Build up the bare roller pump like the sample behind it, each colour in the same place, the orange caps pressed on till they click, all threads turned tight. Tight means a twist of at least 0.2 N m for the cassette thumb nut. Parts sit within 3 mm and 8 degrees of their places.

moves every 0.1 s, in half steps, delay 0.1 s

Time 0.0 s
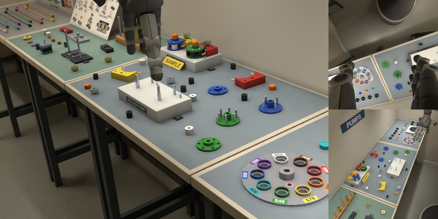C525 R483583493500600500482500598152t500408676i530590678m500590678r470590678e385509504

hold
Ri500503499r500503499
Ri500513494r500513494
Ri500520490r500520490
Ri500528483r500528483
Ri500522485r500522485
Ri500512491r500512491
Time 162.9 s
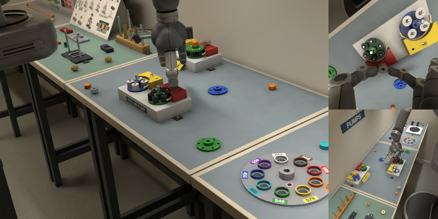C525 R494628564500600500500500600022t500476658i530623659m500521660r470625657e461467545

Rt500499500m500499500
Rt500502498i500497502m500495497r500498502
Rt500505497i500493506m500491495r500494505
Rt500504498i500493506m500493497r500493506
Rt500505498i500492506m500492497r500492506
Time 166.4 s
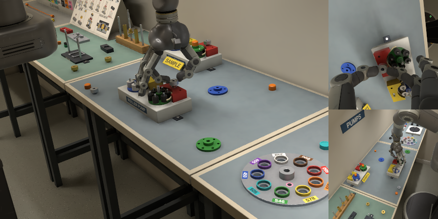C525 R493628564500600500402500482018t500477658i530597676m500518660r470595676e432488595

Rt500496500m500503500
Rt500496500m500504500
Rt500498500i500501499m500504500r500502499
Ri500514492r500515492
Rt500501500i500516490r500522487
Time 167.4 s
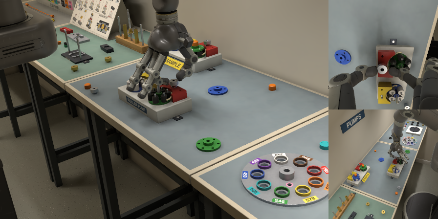C525 R493628563500600500420500439026t500474658i530618662m500524660r470621660e435484591

R501500498500388500500i500505496
R501500498500386500500i500503497
R503500500500386500500
R502500501500386500500i500503497
R502498501500386500500
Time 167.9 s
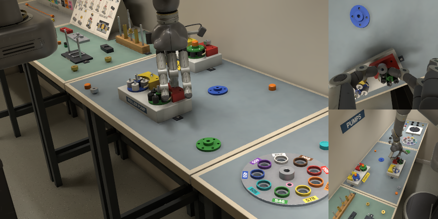C525 R494628563500600500517500401026t500474658i530621660m500524660r470625657e443476579

R502498501502386501500
R500500500502386501500
R500500500500386500500i500504496
R500500500500386500500
R500500503500386500500
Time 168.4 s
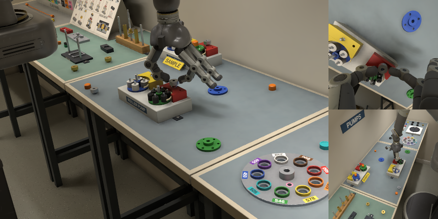C525 R494628564500600500596500471026t500474658i530622659m500524660r470625657e451470565

R502500501500386500500
R500500500500388500500
R499500502500388503500
R499500502500386503500
R500500500500386500500t500501500i500503497m500499500
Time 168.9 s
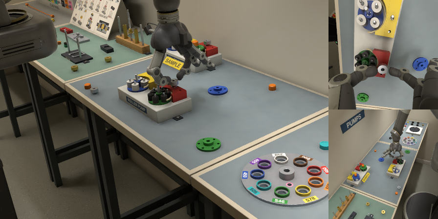C525 R494628564499600500569501573026t500474658i530622660m500524660r470625657e457468554

R500498500501398498500
R497500500500416500500t500503499i500501499m500495498r500498502
R498500499500446500500t500505500i500504497m500495500r500500499
R500500500500478500500m500495500
Rm500496501r500501499
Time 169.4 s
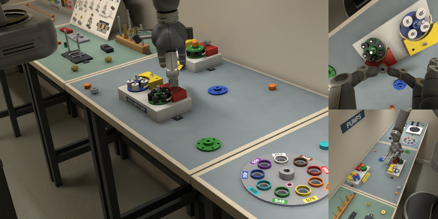C525 R494628564500600500499500600019t500477658i530622659m500520660r470623659e461468546

Rt500500499i500501499m500498499
Rt500501498i500496503m500496497r500501499
Ri500494505r500498501
Rt500504498i500493506m500495498r500497502
Ri500493506r500499501
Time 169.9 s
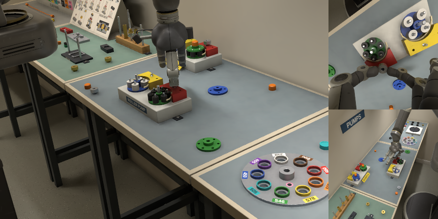C525 R494628564500600500499500600018t500477657i530620661m500519659r470618663e461468546

Ri500493505m500494498r500501499
Rt500505498m500493497r500501499
Ri500496503m500492497r500498501
R500500500500520500500t500506498i500494504m500491497r500495504
R500502500500550500500i500493504m500491496r500493505
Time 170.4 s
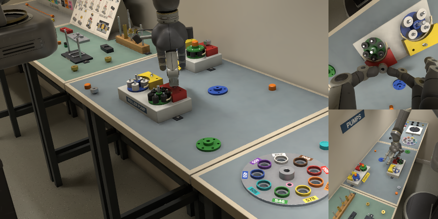C525 R494628564500600500501500600018t500477658i530612667m500519660r470615665e461468546

R500502500500578500500t500507497i500495503m500490495r500493505
R500502500500602500500i500494503m500489495r500497502e484502533
R501502498500614500500t500508496i500493504m500488494r500496502
R501502498500616500500
R500502497500616500500i500493503r500495503
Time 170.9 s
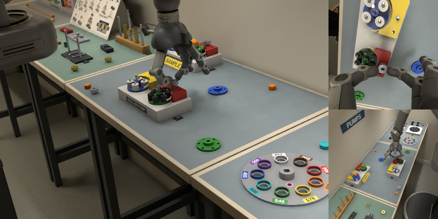C525 R494628564500600500577500564018t500477658i530602673m500518660r470607670e458468553

R500502497500614500500i500495502r500494503
R498502499500616500500e476510550
R498502499498616499500
R498502499498616499500i500498501r500495502
R498502499500614500500
